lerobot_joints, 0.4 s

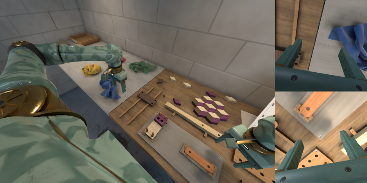R joints 103 36 -111 113 -116 84 -97, 421 -143 117, 0 1 -100, 52 85 1, 74. L joints 100 86 -102 117 117 -99 63, 366 426 143, -1 0 -100, -2 100 0, 74. Torso joints 355. Base. Camera 120 54 553, 52 46 -72, 67 -75 0
{"right_j1.pos": 102.8, "right_j2.pos": 36.1, "right_j3.pos": -111.4, "right_j4.pos": 112.6, "right_j5.pos": -115.8, "right_j6.pos": 84.4, "right_j7.pos": -97.2, "right_grip.pos": 67, "left_j1.pos": 99.6, "left_j2.pos": 85.9, "left_j3.pos": -102.1, "left_j4.pos": 117.5, "left_j5.pos": 116.8, "left_j6.pos": -99.3, "left_j7.pos": 63.1, "left_grip.pos": 68, "t1.pos": 355.4, "forward.pos": 0.0, "left.pos": 0.0, "turn_left.pos": 0.0}

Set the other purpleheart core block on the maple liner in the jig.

{"right_j1.pos": 105.2, "right_j2.pos": 55.8, "right_j3.pos": -115.5, "right_j4.pos": 114.2, "right_j5.pos": -117.1, "right_j6.pos": 84.8, "right_j7.pos": -99.0, "right_grip.pos": 67, "left_j1.pos": 99.6, "left_j2.pos": 85.9, "left_j3.pos": -102.1, "left_j4.pos": 117.5, "left_j5.pos": 116.8, "left_j6.pos": -99.3, "left_j7.pos": 63.1, "left_grip.pos": 68, "t1.pos": 355.5, "forward.pos": 0.0, "left.pos": 0.0, "turn_left.pos": 0.0}
